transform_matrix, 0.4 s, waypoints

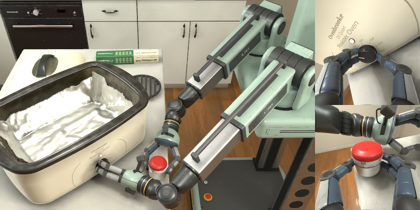R 491 378 35, 29 92 -28, 95 -30 1, 55, tips 0 -36 145, 12 36 146, -12 36 146. L 667 393 62, 83 -54 -11, -43 -50 -75, 37, tips 0 28 145, 12 -26 146, -12 -26 146. Camera 511 1071 921, -2 -75 -66, -100 2 1
right matrix: 0.078 0.954 0.290 0.491 0.266 -0.301 0.916 0.378 0.961 0.006 -0.277 0.035; gripper: 0.055; thumb: 0.000 -0.036 0.145; index: 0.012 0.036 0.146; middle: -0.012 0.036 0.146
left matrix: -0.356 -0.427 0.832 0.667 -0.675 -0.499 -0.544 0.393 0.647 -0.755 -0.110 0.062; gripper: 0.037; thumb: 0.000 0.028 0.145; index: 0.012 -0.026 0.146; middle: -0.012 -0.026 0.146

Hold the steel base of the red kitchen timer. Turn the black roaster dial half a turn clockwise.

right matrix: 0.078 0.954 0.290 0.492 0.266 -0.301 0.916 0.378 0.961 0.006 -0.278 0.035; gripper: 0.040; thumb: 0.000 -0.003 0.134; index: 0.012 0.010 0.140; middle: -0.012 0.010 0.140
left matrix: -0.355 -0.426 0.832 0.668 -0.674 -0.501 -0.544 0.394 0.648 -0.753 -0.110 0.061; gripper: 0.056; thumb: 0.000 0.039 0.145; index: 0.012 -0.037 0.146; middle: -0.012 -0.035 0.146
